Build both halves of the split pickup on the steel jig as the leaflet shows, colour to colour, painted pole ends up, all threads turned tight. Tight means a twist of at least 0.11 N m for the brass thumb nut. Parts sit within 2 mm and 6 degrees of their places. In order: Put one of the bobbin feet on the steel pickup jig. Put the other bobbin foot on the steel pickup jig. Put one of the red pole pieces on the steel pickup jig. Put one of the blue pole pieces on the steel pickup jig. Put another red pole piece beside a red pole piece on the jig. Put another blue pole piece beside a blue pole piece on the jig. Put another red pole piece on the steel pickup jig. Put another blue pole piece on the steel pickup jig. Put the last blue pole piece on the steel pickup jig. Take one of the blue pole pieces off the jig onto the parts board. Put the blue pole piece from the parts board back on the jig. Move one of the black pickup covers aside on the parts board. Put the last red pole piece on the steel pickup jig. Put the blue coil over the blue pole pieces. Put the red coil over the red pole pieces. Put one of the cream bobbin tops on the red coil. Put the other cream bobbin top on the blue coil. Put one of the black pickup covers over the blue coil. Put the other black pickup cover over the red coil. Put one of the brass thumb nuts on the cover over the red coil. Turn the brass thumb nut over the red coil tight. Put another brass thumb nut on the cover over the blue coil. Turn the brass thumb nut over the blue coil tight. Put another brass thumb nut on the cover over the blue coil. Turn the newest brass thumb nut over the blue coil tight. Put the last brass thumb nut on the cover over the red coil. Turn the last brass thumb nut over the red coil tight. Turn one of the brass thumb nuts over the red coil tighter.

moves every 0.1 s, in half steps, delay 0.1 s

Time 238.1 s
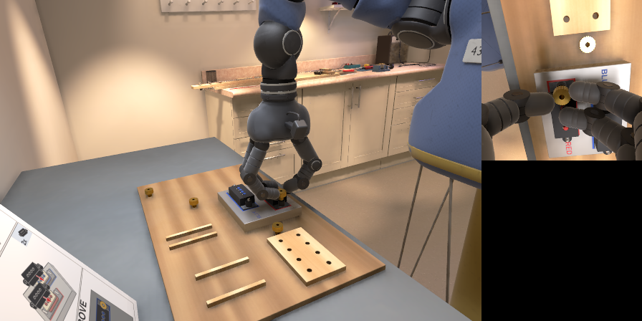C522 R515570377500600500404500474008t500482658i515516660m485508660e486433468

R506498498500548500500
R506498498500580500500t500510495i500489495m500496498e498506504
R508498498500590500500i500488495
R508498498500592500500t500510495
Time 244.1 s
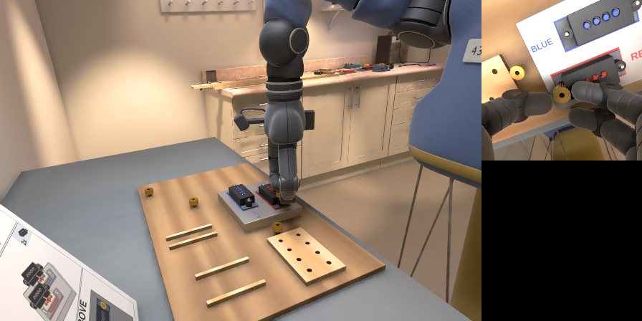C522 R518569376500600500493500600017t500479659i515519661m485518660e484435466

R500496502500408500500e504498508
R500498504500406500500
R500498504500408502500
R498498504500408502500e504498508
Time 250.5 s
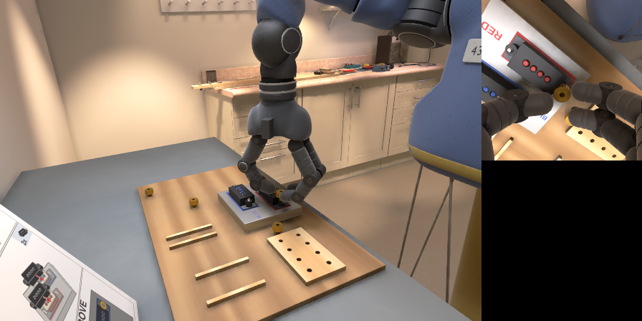C522 R515569374500600500591500459016t500480658i515519660m485518660e483438467

R508498498500404502500e502496500
R508496498500404500500e502498502
R508498500500406500500e502498504
R508498502500406500500e502502506
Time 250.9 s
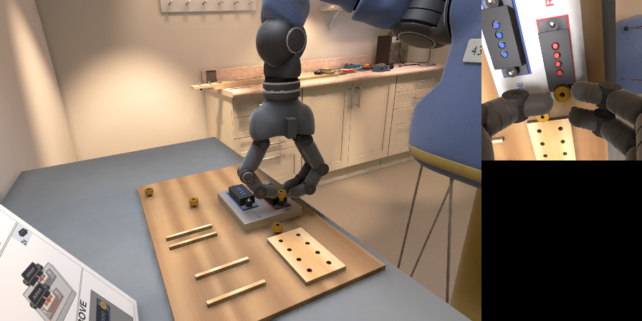C522 R516569374500600500595500532016t500480658i515519660m485518660e483436465

R508498502502408500500e500500506
R506498502502408500500e500500506
R506498502500408500500
R506498504500406500500e501500514
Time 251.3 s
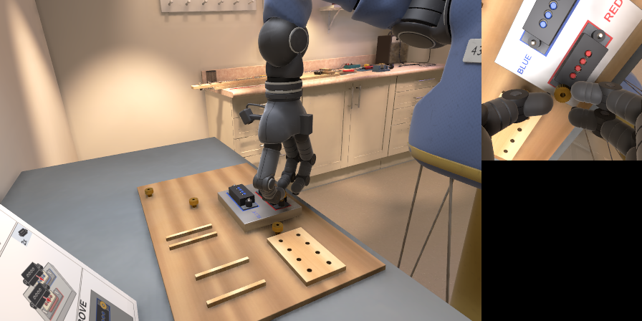C522 R517569375500600500551500586016t500480658i515519660m485518660e484435465

R504498506500408500500
R502498504500408500500e504496508
R502498504500408500500
R502496502500408500500
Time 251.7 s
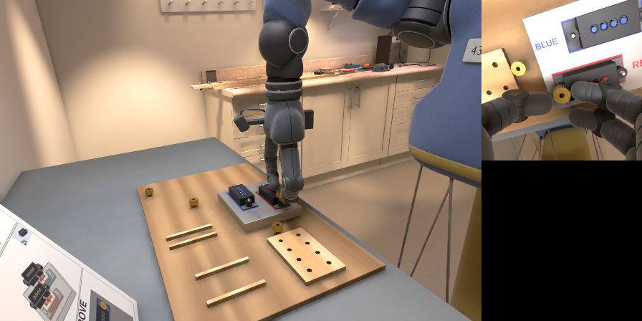C522 R518569376500600500483500598016t500480658i515519660m485518660e484435466

R500496502500408500500e504500510
R498498502500408502500
R498498504500408502500e504498508
R498498504502408500500
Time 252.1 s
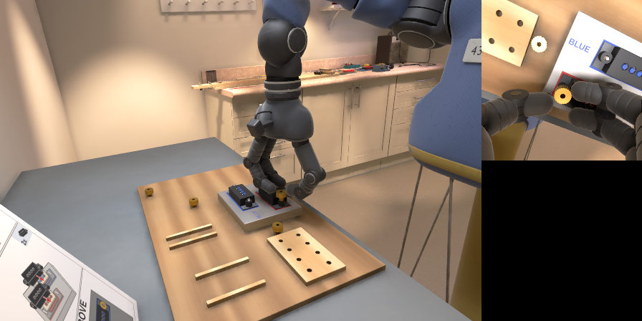C522 R517569377500600500423500563016t500480658i515519660m485518660e485434467

R498498502502408500500
R498500500500408500500e502502508
R496500498500408500500
R498500498500428500500t500505500i500495500m500495500
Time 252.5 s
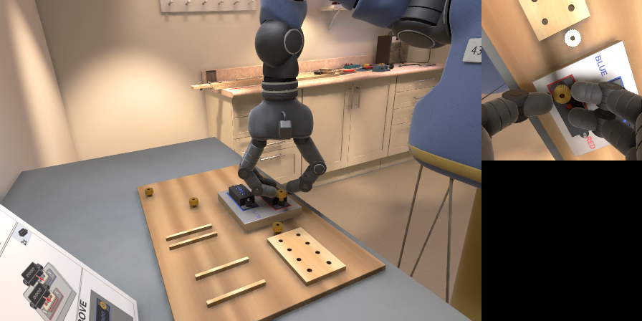C522 R516569378500600500400500497016t500480658i515519660m485518660e485433468

R502500498500466500500
Ri500495500m500495500
Rt500498500i500500499m500495500
Rm500495500
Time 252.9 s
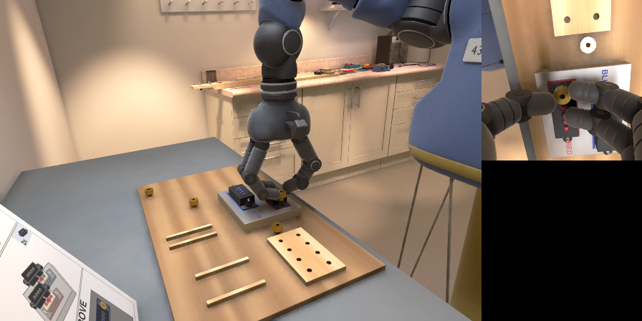C522 R516570377500600500404500473009t500483659i515516661m485513660e485433468

R502500500m500495500
Rt500503499i500497499m500499499
Rt500507497i500494498m500498498
R504498498500506500500t500507496m500497497
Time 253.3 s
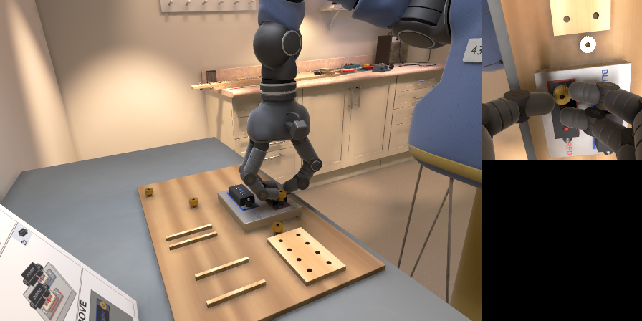C522 R515570377500600500403500474008t500482658i515516660m485509660e485434468

R504498498500538500500t500507497i500493497e502500502
R506498498500574500500i500492497m500497499
R508498498500590500500t500508496i500491496m500497499
R506498496500594500500t500509495i500490495m500497499e498508502
